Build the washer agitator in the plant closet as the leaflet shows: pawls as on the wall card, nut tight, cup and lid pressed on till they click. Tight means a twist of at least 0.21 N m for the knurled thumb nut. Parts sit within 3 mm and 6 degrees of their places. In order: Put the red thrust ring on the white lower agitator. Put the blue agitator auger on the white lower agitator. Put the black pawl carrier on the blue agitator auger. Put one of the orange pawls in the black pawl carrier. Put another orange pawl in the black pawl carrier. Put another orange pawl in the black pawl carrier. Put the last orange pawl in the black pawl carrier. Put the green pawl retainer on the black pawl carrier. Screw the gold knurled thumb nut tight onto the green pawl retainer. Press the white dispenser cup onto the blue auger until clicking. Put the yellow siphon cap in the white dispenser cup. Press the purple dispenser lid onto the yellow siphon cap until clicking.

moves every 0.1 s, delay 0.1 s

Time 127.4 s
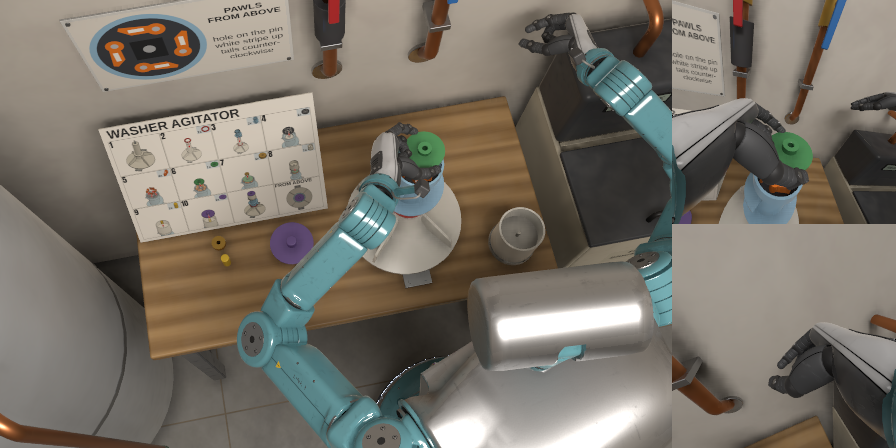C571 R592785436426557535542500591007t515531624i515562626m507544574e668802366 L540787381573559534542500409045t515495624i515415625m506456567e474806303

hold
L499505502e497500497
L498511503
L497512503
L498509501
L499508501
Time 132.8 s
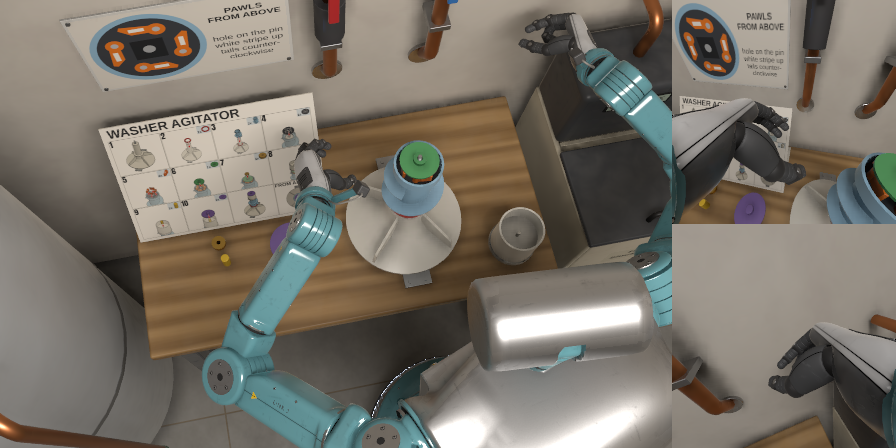C571 R592785436426557535542500591007t515531624i515562626m507544574e668802366 L501803381548577542566500425056t515486625i524415625m506416625e461803289

L454541497492488508500t500498500i500505500m500505500
L455541496491488508500i500503500m500503500
L455543495491487507500t500497500
L456544494491487507500i500502500m500502500e498503492
L456544494490487507500i500501500
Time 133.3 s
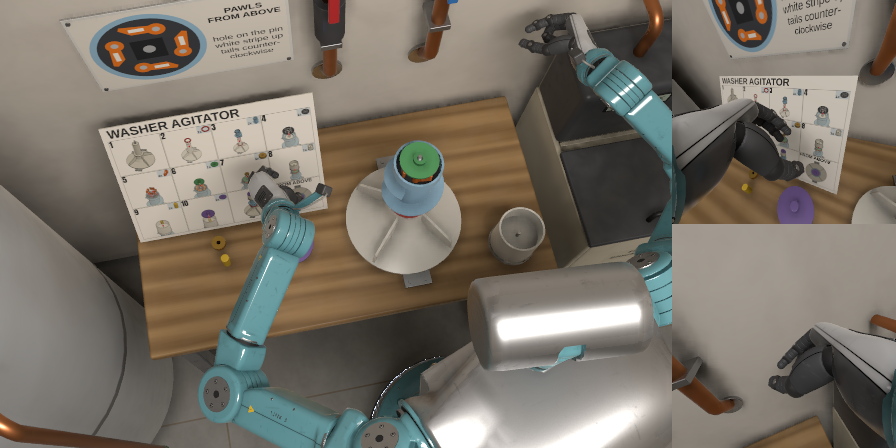C571 R592785436426557535542500591007t515531624i515562626m507544574e668802366 L475826379527589537581500442044t515483625i524424625m506424625e459807282

L455545493490486506500t500497500i500502500m500502500
L457546491489486506500t500499500i499500500m501500500
L458545489488485506500i500499500
L459544488487484505500t500501500i500499500
L462542488487484505500
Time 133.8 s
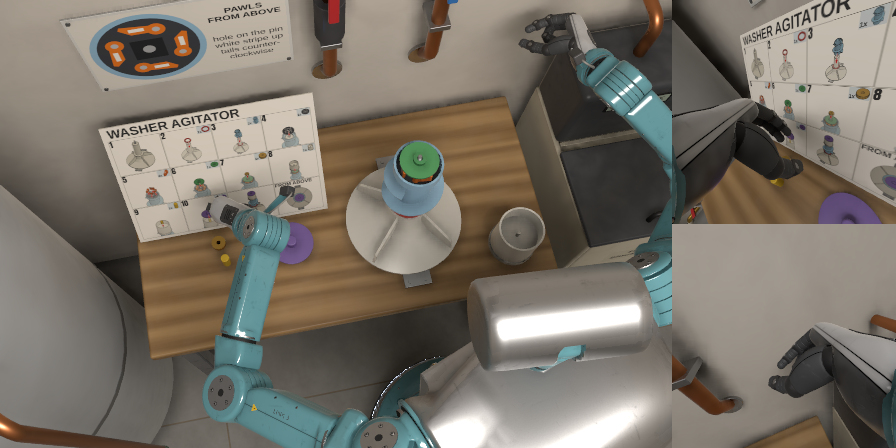C571 R592785436426557535542500591007t515531624i515562626m507544574e668802366 L451851375509597523593500464041t515481625i523425625m507425625e460809281

L467536487487485504500e510500518
L473529488487486503500e510497520
L480520490490488502500
L487514492493491502500
L493507496496496501500
